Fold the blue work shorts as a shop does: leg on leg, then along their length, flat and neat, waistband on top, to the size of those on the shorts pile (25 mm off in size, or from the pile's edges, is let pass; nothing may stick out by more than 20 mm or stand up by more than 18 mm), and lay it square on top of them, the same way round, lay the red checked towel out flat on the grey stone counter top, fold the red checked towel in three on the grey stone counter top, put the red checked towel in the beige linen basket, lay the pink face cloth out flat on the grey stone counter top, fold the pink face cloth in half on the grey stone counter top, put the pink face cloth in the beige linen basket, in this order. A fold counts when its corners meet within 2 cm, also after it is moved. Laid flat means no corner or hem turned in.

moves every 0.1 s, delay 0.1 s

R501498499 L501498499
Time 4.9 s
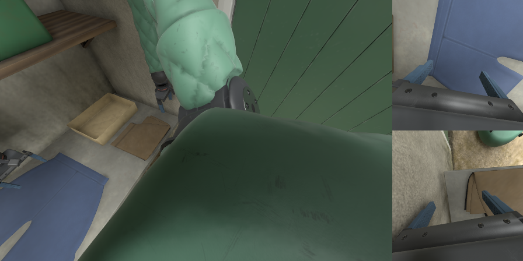C555 R456648405500600500471500404110e465467390 L316648299500600500471500404110e357605180 E426555

R501498499 E508499
E529498
L501499498 E560496
E592493
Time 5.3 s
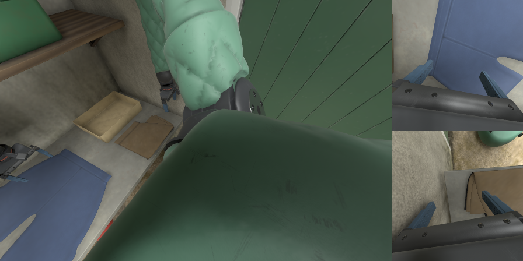C555 R467648407500600500465500406110e475467392 L321648311500600500465500406110e354605189 E430555

E621491
E641490
E650489
E649489
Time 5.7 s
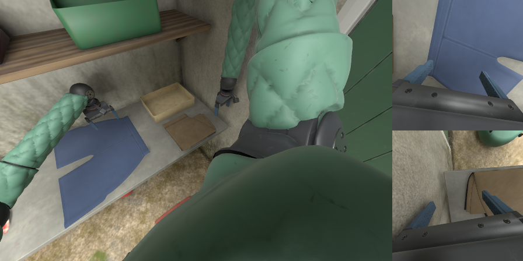C553 R557648399500600500423500436110e557468382 L383648389500600500423500436110e350606266 E460553

E638490
E616492
E586494
E551496
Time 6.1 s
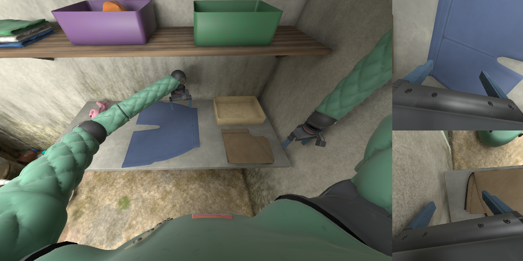C550 R638649339500600500401500489110e628468325 L486649426500600500401500489110e392607341 E493551

hold
hold
hold
hold
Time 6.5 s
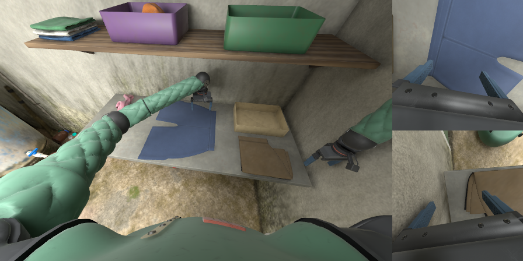C550 R650649321500600500400500502110e638468308 L510649426500600500400500502110e406607354 E500550

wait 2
L499498499 E502500
E518500
E548500
E582500
E610500
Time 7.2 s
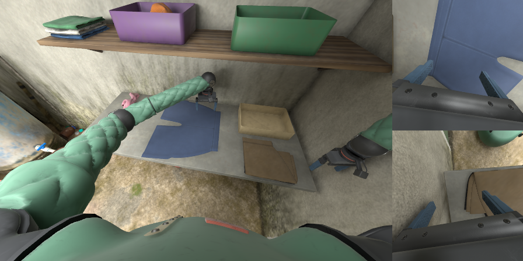C550 R653649315500600500400500505110e641468303 L518649425500600500400500505110e411607357 E502550

E623500
E619500
E598500
E564500
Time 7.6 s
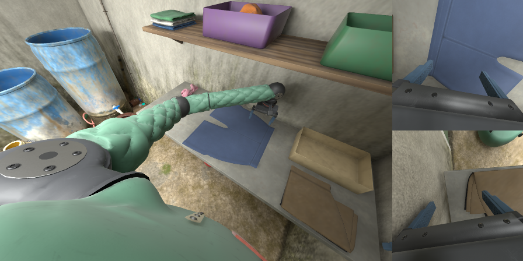C549 R673649226500600500416500555110e657468222 L611649390500600500416500555110e485607384 E532550

hold
hold
hold
hold
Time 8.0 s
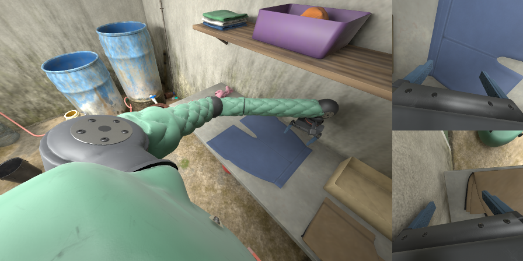C549 R668649188500600500430500572110e651469188 L643649361500600500430500572110e518607383 E545550

hold
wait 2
B501504499
B504514496
B508525492
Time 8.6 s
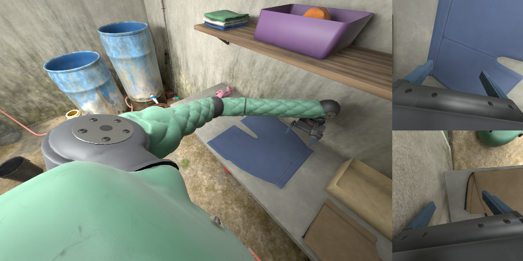C549 R667650188500600500430500572110e650469188 L643649361500600500430500572110e518607384 E545550

B511536489
B514545488
B516553485
B518557483
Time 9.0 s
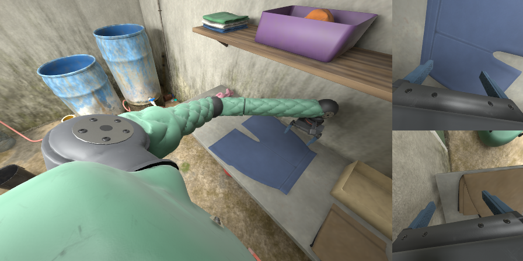C549 R666650189500600500430499572110e647468192 L642649363500600500430499572110e516607389 E545550

B519561483
B519562483
B518560483
B518558484
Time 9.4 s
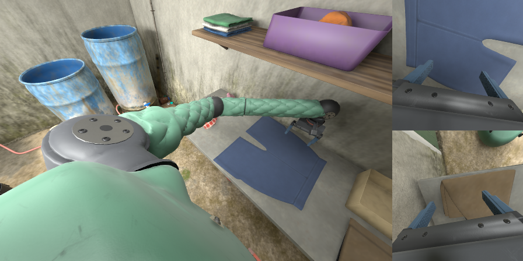C549 R668649188500600500430500572110e651468187 L643649361500600500430500572110e519607383 E545550

B516552486
B514544488
B511534490
B507526493
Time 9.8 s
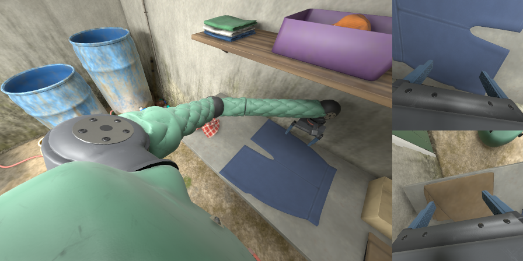C550 R668649187500600500430500572110e651469185 L644649360500600500430500572110e520607382 E545550

B504514496
hold
hold
hold
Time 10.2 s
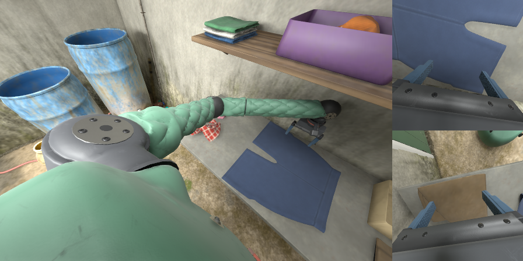C550 R668649187500600500430500572110e651469185 L644649360500600500430500572110e520607382 E545550

hold
hold
hold
hold
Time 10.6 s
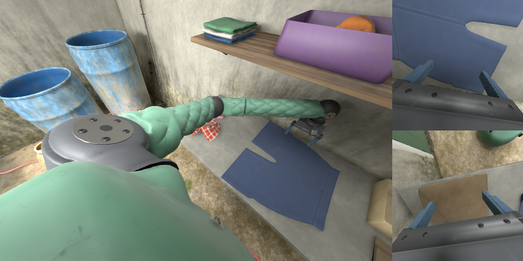C549 R667650188500600500430500572110e650468188 L643649361500600500430500572110e518607384 E545550

hold
hold
hold
R498498500 E492501
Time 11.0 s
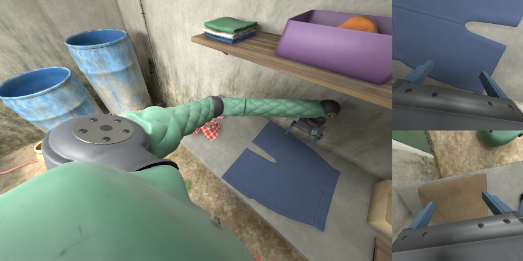C549 R667649187500600500430500572110e651469187 L643649360500600500430500572110e519607383 E545550

E469504
E436508
E403511
E381513
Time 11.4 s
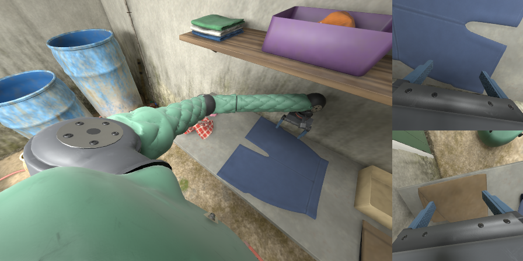C550 R670649200500600500426500567110e653468198 L634649370500600500426500567110e508607385 E541550

E375514
E389512
E418509
hold
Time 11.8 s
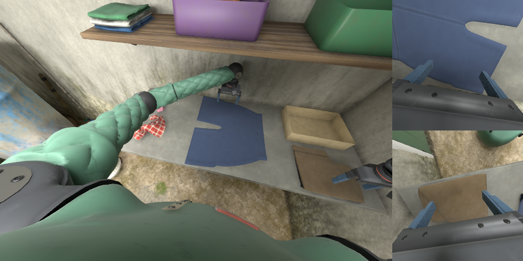C553 R665648286500600500403500524110e652467276 L553648419500600500403500524110e436606372 E513554

hold
hold
hold
hold
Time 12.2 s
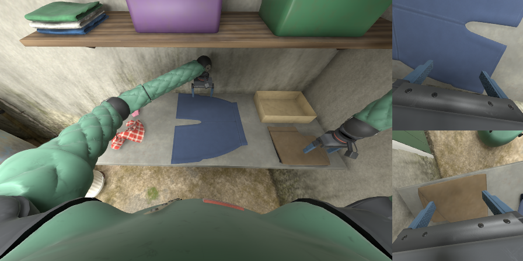C555 R650648321500600500400500502110e639467309 L512648427500600500400500502110e407605356 E500555

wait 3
R500498500
R501498500501500500500
R501498501502501499500
R502497502503501499500
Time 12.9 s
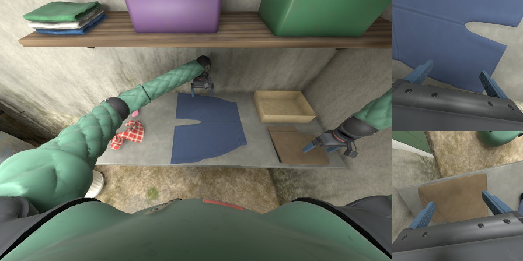C555 R650648322500600500400500502110e639467309 L511648427500600500400500502110e407605356 E500555

R503497503504501499500
R505497504505502499500
R506496506506503499500
R507496506506503498500
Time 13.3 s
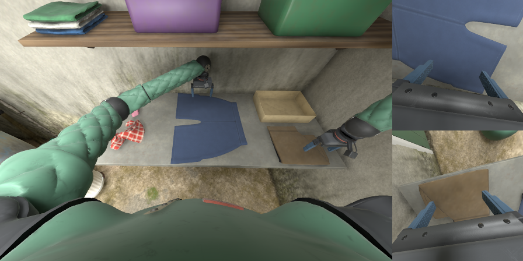C555 R652647324501600506400501504110e643467304 L511648427500600500400500502110e407605355 E500555

R508496507507503498500
R508496507507503498500e519508483
R508496507508503498500e520509481
R509496507508504497500e520510482
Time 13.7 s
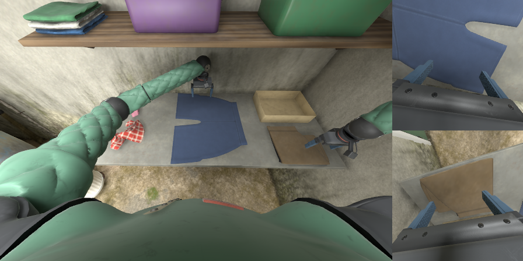C555 R656646327504599515400503509110e650467295 L511648427500600500400500502110e407605355 E500555

R510496507508505497500e521512481
R510496507508505497500e522514479
R510497506508505496500e522516477
R509498506507506496500e523519477
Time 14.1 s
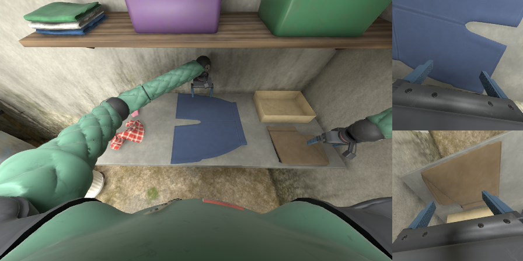C555 R660646331510596526401506516110e660471282 L511648427500600500400500502110e407606356 E500555

R508498505507506497500e523521476
R508499505506506497500e524524475
R506500504505506496500e523527477
R504501503505507497500e524530475
